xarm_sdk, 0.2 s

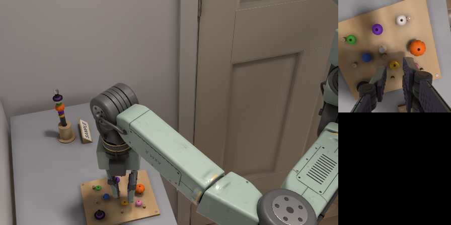R 683 -171 56, 0 0 -100, -86 52 0, 22. Base. Camera 930 478 914, -36 -64 -68, -87 49 0
arm.set_servo_cartesian([683.2, -171.4, 55.5, 179.9, 0.1, -121.1])
arm.set_gripper_position(153)
base.move(0.0, 0.0, 0.0)

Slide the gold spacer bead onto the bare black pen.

arm.set_servo_cartesian([683.2, -171.4, 51.5, 180.0, 0.0, -120.9])
